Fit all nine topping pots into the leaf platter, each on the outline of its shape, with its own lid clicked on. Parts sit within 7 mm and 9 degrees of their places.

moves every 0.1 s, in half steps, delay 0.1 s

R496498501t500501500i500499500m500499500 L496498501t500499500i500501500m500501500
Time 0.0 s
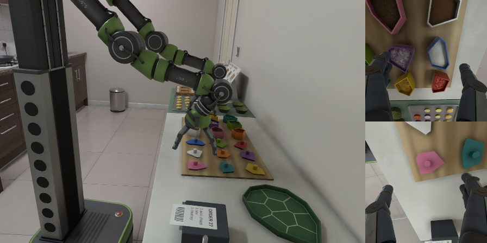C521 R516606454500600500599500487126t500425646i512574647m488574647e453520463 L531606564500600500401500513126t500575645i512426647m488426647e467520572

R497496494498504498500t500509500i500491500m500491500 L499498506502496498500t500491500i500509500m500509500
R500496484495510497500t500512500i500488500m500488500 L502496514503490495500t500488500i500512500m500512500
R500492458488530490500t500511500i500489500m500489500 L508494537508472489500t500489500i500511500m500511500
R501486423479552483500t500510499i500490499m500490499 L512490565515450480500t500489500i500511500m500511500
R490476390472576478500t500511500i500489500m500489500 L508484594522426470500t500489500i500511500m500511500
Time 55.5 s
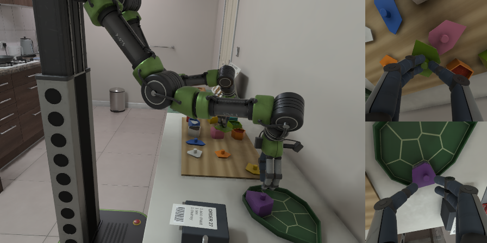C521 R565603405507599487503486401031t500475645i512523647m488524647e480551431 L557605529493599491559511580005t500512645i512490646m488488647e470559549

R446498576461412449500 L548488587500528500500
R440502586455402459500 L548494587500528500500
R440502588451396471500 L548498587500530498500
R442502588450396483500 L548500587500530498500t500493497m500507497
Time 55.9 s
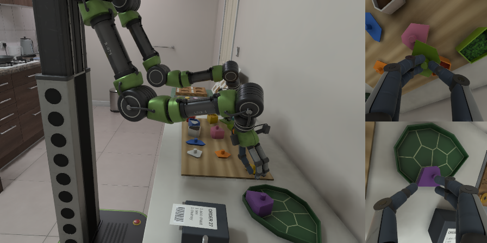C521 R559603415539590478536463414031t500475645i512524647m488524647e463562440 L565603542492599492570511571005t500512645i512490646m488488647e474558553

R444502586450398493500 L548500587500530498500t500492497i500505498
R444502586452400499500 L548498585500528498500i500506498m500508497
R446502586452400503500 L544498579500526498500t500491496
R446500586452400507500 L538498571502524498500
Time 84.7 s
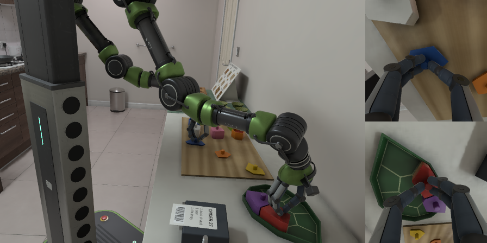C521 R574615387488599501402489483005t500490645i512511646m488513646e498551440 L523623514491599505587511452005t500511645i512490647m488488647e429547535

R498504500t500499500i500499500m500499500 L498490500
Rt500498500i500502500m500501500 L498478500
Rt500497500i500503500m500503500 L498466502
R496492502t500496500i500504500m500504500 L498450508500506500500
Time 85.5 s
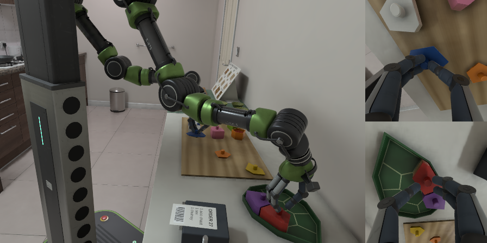C521 R574610389488599501402489483029t500478645i512523646m488524647e497552442 L523610518492599506582511444005t500511645i512490647m488488647e427549537

R503464608498498500500 L496450574500546500500
R505484636 L496464580500552500500
R507494646498498500500 L496478582500554500500
R507498652 L496488584500554500500
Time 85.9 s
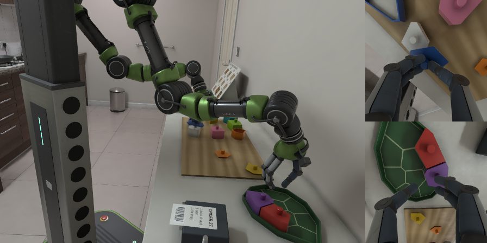C521 R575605409489599500402489482031t500476645i512524646m488524647e493559453 L522603531494599508563510423005t500511645i512490647m488488647e428549543

R505498652 L496494584500554502500
R505498652498498498500 L496496582500554500500
R505498652 L496498582500554500500
R505498650 L494498582500554500500
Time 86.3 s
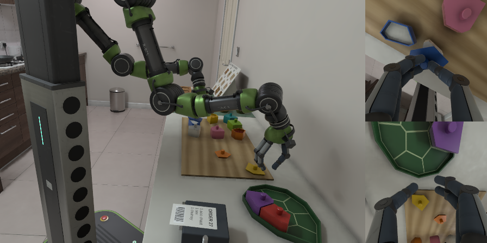C521 R577605435489599498402489481031t500476645i512524646m488524647e487564465 L522603545497599510536511407005t500511645i512490647m488488647e431546550

R505500642500498500500 L494498584500554500500
R503504616500498500500 L496498578500550500500t500492497i500508497
R502510586 L496498570500546500500
R500526550 L496498556500536502500
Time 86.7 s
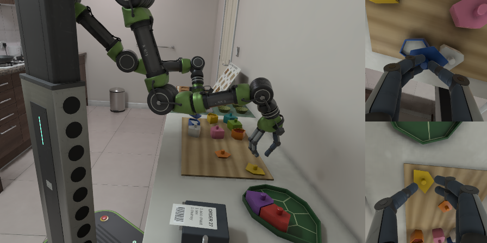C521 R578606455489599498403489480031t500476645i512524646m488524647e484565471 L522603558500599510507510401005t500511645i512490647m488488647e435542556

R498542524 L496496542500528502500
R498542506 L496498526500518500500
R496534502 L496496516500510500500
R498518500500500498500
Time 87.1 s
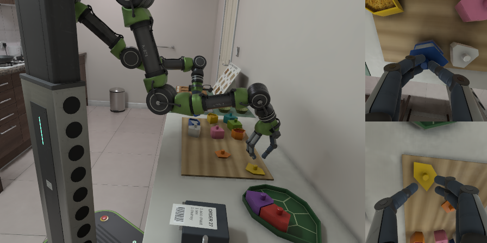C521 R578613458489599498403489480031t500476645i512524646m488524647e483566472 L522603564501599510494510401005t500511645i512490647m488488647e437539559

hold
hold
hold
hold
R496516498t500505500i500496500m500495500 L496512498504500498500
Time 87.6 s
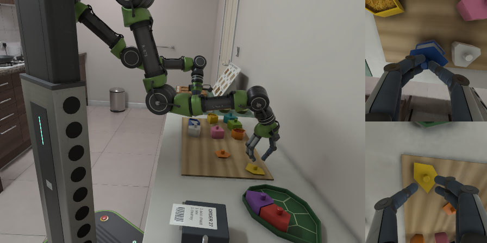C521 R578614459490599498403489480031t500476645i512524646m488524647e482566472 L522603565501599510494510401005t500511645i512490647m488488647e437539559

R494534498 L496526496504498496500
R494544498t500505500i500496500m500495500 L496540496504498496500
R496542500t500505500i500496500m500495500 L496544498
R498528500t500505500i500496500m500495500 L498542500
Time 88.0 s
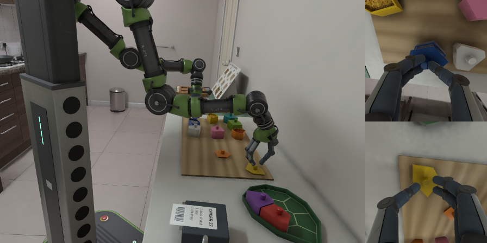C521 R578620458490599498403489480021t500481645i512520646m488519647e482566472 L522609564502599512495512401005t500511645i512490647m488488647e437540559

R498518500t500505500i500496500m500495500 L498536500
Rt500505500i500496500m500495500 L498530500
Rt500505500i500496500m500495500 L496526500
Rt500505500i500496500m500494500 L496524500
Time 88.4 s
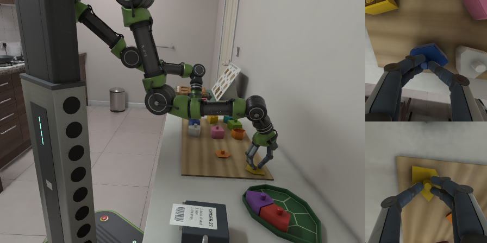C521 R578623458490599498403489480010t500487646i512515646m488513647e481566473 L522614564502599512495512401005t500511645i512490647m488488646e438538559

Rt500499500i500496500m500499500 L496522500
Ri500496500 L494522500
Rt500499499i500495500
Rt500502499i500500499m500498499
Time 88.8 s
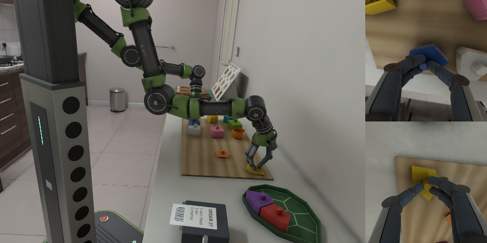C521 R578623458490599498403490480009t500486646i512511647m488513647e482566473 L522615564503599512495513401003t500510644i512490646m488488646e439537559

Rt500506498i500499499m500495498
Rt500509497i500497498m500493497
hold
Rt500506498i500495499m500494498
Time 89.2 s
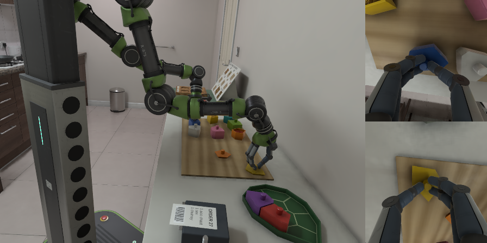C521 R578623458490599498403490480006t500489645i512512646m488511646e482566473 L522615564503599512495513401003t500510644i512490646m488488646e439537559

R498496500i500495498 L492514500t500496499i500504499m500504499
R498492500 L492508500t500500499i500501500m500501500
R498478502500498500500 L492506500t500502500i500499500m500499500
R498458506500496500500 Lt500503500i500497500m500497500
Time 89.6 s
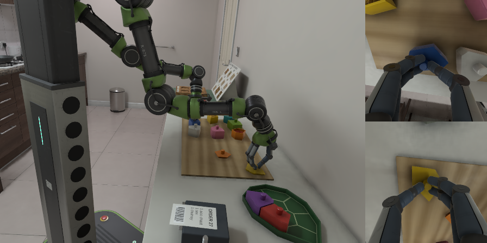C521 R578622458490599498403490480006t500488645i512511646m488511647e482566473 L522615564503599513495513401005t500511644i512489647m488487646e439538559

R494438518500490500500 L494504500t500504501i500496500m500496500
R490422536500482500500 L494502500t500510501i500490500m500491500
R486420560500468500500 L494496500t500516502i500486500m500488500
R482426582500456500500 L492486500t500518502m500492500
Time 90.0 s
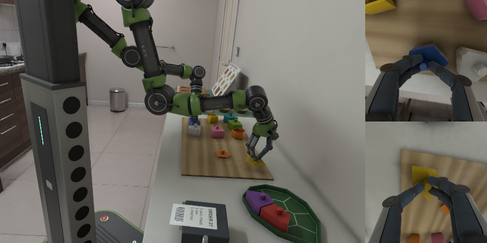C521 R577611463490599497405490471006t500488645i512511646m488511647e481566473 L522615564502599512495512401018t500515643i512481646m488479646e439538559

R477442600500446500500t500507497i500495498m500493497 L488466502500504494500t500517502i500495500m500497500
R475462610500440502500t500508497i500494498m500492497 L480442504502506486500t500512502
R473478610502440502500t500509496 L464428512506512474500t500500501
R475488602502444502500 L442424518510518462500t500495500i500501500
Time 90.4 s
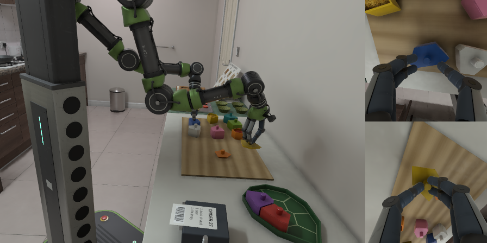C521 R574603478491599493417489446005t500489645i512511646m488511646e480566476 L521610565507599513493513401038t500531646i512476646m488476646e435542559

R476494594502448500500 L426428526512524454500
R476498596502448500500t500507498m500493498 L398424535518532450500t500496499
R475498604502442500500t500505498i500496498m500495498 L374420545526540450500t500498500
R475498612502438502500 L352434555536546456500
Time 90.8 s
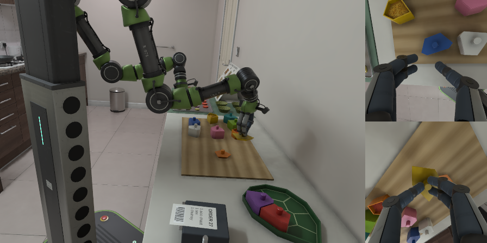C521 R570603497494599491441489420005t500489645i512511646m488511647e480567480 L506596571538591518482526405032t500525645i512476646m488476646e407561556

R475498616502436500500 L342456559544550464500
R473500616502436500500i500496499 L338480561550548474500
R473498616502436500500t500507498i500495499m500494498 L340494563554546484500
R473498616500436500500t500507497i500494498m500493497 L340500563556544494500
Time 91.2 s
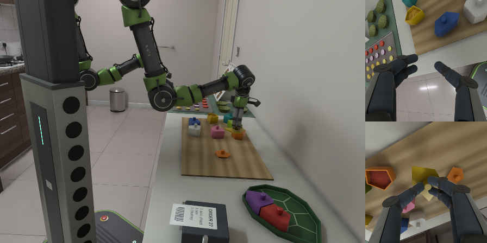C521 R567603516497599490474489404005t500489645i512511646m488511646e482566484 L481590581560576526465554423031t500525645i512476646m488476646e379569550

R471498616500436502500i500495498m500494498 L342500563558542504500
R471498616502436502500t500506498 L342500563558540514500
R473498616502438502500 L344500563558538522500
R473498614502438500500 L344500563556536532500
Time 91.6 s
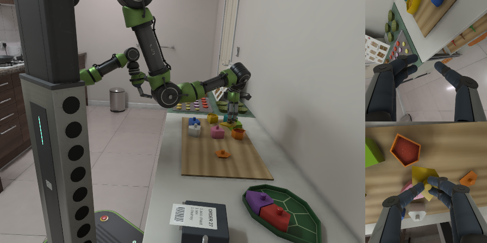C521 R562603536500599489510489401005t500488645i512511646m488511647e487564491 L456590592564569534447572455031t500525646i512476646m488476646e359569540

R473498614502436500500 L346500563554536540500
R473498614502436500500t500506498 L346498563548534548500
R473498614502436500500 L346498563544534556500
R473498614500436502500 L346496563534536562500
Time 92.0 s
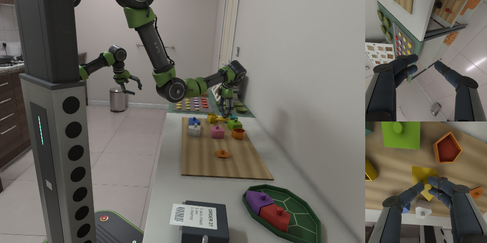C521 R559603552504599490541489410005t500488645i512511646m488511647e490561497 L434590601557571541427567484031t500525646i512476646m488476646e351567532

R473498614500436502500 L348496565526538568500
R473498612500436502500 L348494567512542570500
R473498612502436500500 L348496567500544572500
R473498610502438500500t500507497 L348494569484546568500
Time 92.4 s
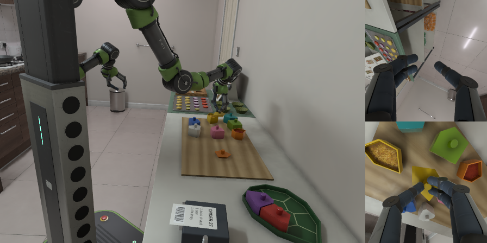C521 R555603571506599491572489431005t500488645i512511646m488511647e496555509 L409589612538584539408537511031t500525646i512476646m488476646e352566525

R475498608502438500500t500508497i500494498m500493498 L348496569472550562500
R478496596500446500500t500509496m500492497 L356496569458550550500
R480496580500454500500 L368498565450548538500
R486496556500468500500 L396496551454538524500
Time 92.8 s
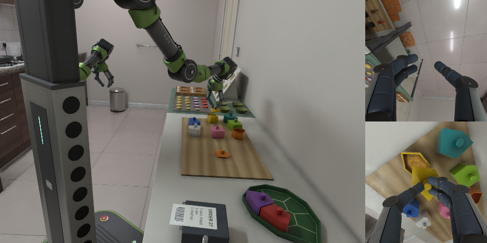C521 R551603590509599494592489462005t500489645i512511646m488511647e502543525 L382589624515598511408510537031t500525646i512476646m488476646e366569536

R490498534502480500500t500505498i500496498m500494498 L426496534468526514500
R494498516502490500500 L458496516
L480496504494506504500
hold
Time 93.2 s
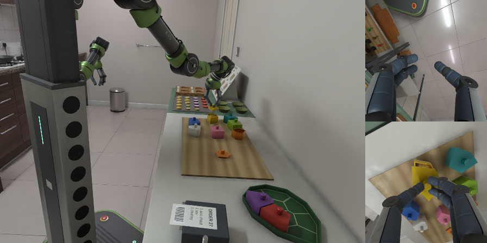C521 R550603595510599496595490470005t500489645i512511646m488511647e503539528 L373589628510599496412511546031t500525645i512476646m488476646e369570546

hold
R500498498
L498500500
hold
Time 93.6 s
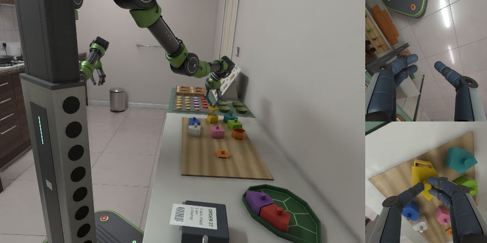C521 R550603595509599496595490470005t500489645i512511646m488511647e503539529 L373589629509599495412510547031t500525645i512476646m488476646e369570546

hold
R498498494 L500500494
L500502494
hold
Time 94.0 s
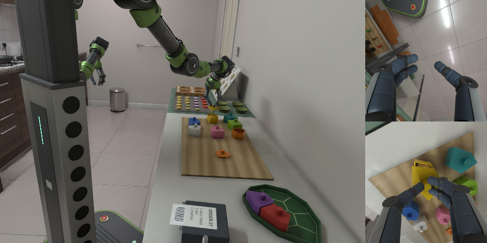C521 R550603595510599496595490470005t500489645i512511646m488511647e503540528 L373589628509599496412510547031t500525646i512476646m488476646e369570546

hold
hold
R500512498498502500500
R500524500496504502500
R500538500
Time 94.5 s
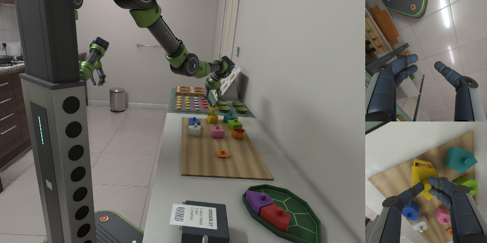C521 R550604595509599495595490470005t500489645i512511646m488511647e503539529 L373590628509599496412510547031t500525646i512476646m488476646e369570546

R500542500
R498542498
R498536496
R498530496
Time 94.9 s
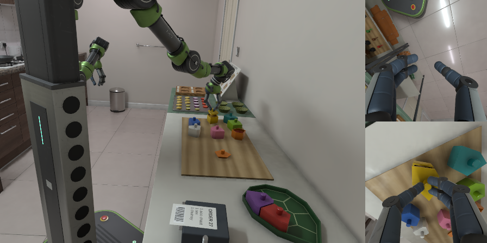C521 R550611595508599493594490469005t500489645i512511646m488511647e505536531 L373590628509599496412510547031t500525646i512476646m488476646e369570546

R498526498
R498524498
R498522498
R498522496i500495499m500493497
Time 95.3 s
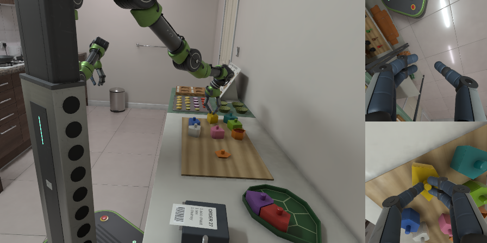C521 R550615595509599494594490469004t500489645i512511645m488510647e506534532 L372589628510599496412510547031t500525645i512476646m488476646e369569546

R498518496500500500500t500506498m500492497
Rt500507498i500494499
Ri500494498m500492497
Rt500508497m500493497
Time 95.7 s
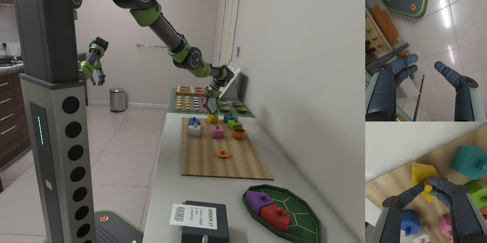C521 R550615595509599494594490469004t500490644i512510646m488510646e506533532 L372589628510599496412511547031t500525645i512476646m488476646e369570546

L502498500
R498512496t500504499i500497499m500496499
R500506496t500499500i500500501m500499500
R500502496t500498500i500501500m500501500
Rt500497500i500503500m500503500
Rt500496500i500504500m500504500
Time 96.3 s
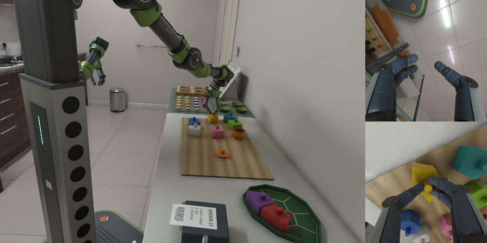C521 R550615595509599494594490469006t500488644i512511646m488511646e506534532 L373589628509599496412510547031t500525646i512476646m488476646e369570546

Rt500490501i500510500m500510500
R498494496t500485502i500513501m500514501
R496482496t500483503i500510501
R492464492500502500500t500485502i500505500m500505500
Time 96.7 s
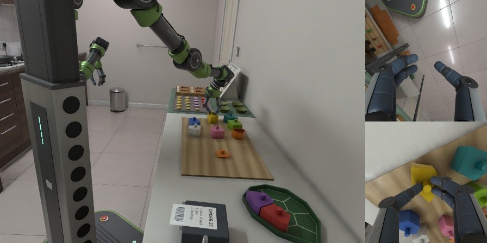C521 R551615595509599494594490469024t500480644i512521646m488521646e506535531 L373589628509599496412510547031t500525646i512476646m488476646e369570546

R486444486500506500500t500493501i500501500
R468440468500516500500t500502500m500499500
R444456442502528498500t500505500
R418476416502540498500
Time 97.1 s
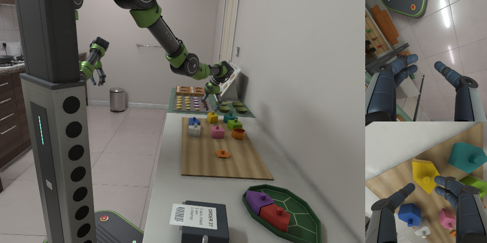C521 R549608594509599494593490465037t500470646i512524646m488524646e502541527 L373589628509599495412510547031t500525645i512476646m488476646e369570546

R401490395502550498500
R393496387502554500500t500501500
R395498391502554500500
R410500408502546500500
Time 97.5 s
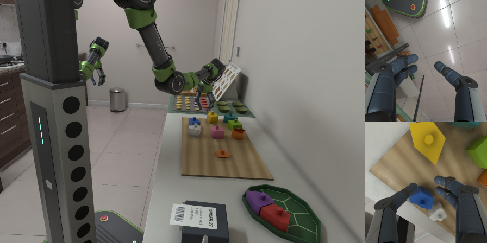C521 R532605577508599493579489440032t500475646i512524646m488524647e481562504 L373589628509599496412510547031t500525645i512476646m488476646e369570546

R434500434500534500500
R460500460500520500500
hold
hold
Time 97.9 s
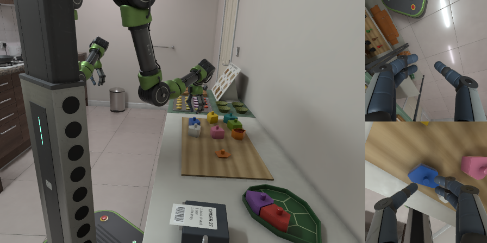C521 R522605566507599493567490426032t500475646i512524646m488524647e472567495 L373589628510599496412510547031t500525646i512476646m488476646e369570546

hold
hold
hold
R500518496t500505500i500496500m500495500
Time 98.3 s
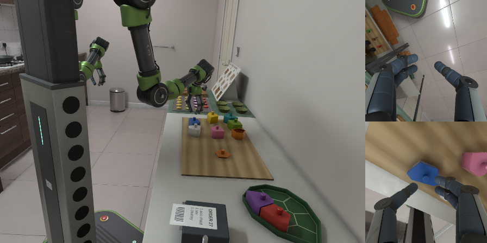C521 R521605566507599492566490426032t500475646i512524646m488524647e472567495 L373589628509599496412510547031t500525646i512476646m488476646e369570546

R500536498
R500546498498500500500t500505500i500496500m500495500
R500542498t500505500i500496500m500495500
R498530498t500505500i500496500m500495500
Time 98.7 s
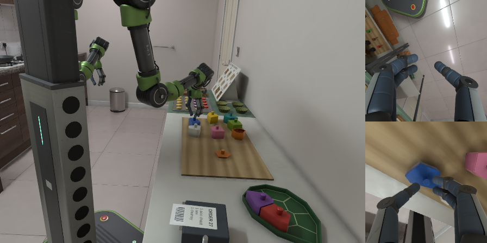C521 R521612566507599491566489426021t500481646i512520646m488519647e471567494 L373589628509599496412510547031t500525646i512476646m488476646e369570546

R498518498t500505500i500496500m500495500
Rt500505500i500496500m500495500
Rt500505500i500496500m500495500
Rt500505500i500496500m500495500
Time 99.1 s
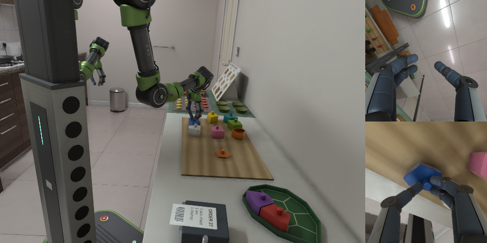C521 R521614565507599491566489426010t500487646i512515646m488513647e471567494 L373589628509599496412510547031t500525646i512476646m488476646e369570546

Rt500501500i500496500m500495500
Ri500499501m500499500
R500500498t500505498i500498499m500497498
Rt500509496i500496498m500495497
Rt500512495i500493497m500493497
hold
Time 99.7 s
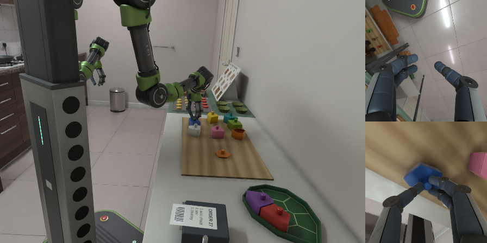C521 R521614565507599491566489426005t500489645i512513646m488510646e471567494 L373589628509599496412510547031t500525646i512476646m488476646e369570546

Rt500509496i500493497
hold
R500492498t500508497
R500480498
R502456494500502500500
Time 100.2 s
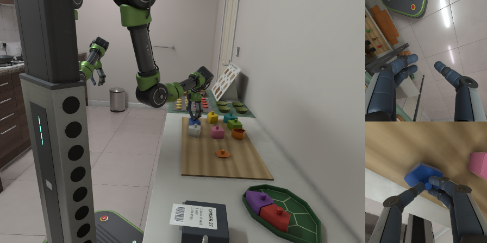C521 R521613565507599491566489426005t500490645i512513646m488510646e471567494 L373589628509599496412510547031t500525646i512476646m488476646e369570546

R506426484500508500500
R518406460500518500500
R532400426500534500500
R549418394500548500500
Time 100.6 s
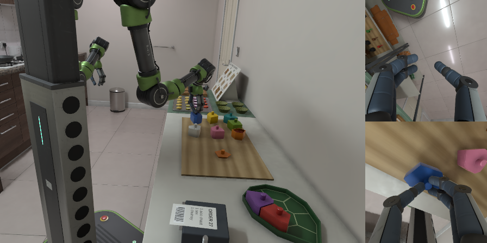C521 R524600560506599491559489420005t500490645i512513646m488510646e472567493 L373589628509599495412510547031t500525646i512476646m488476646e369570546

R559448370500558500500
R565474356500564500500
R567490352498566500500
R569496350498568500500
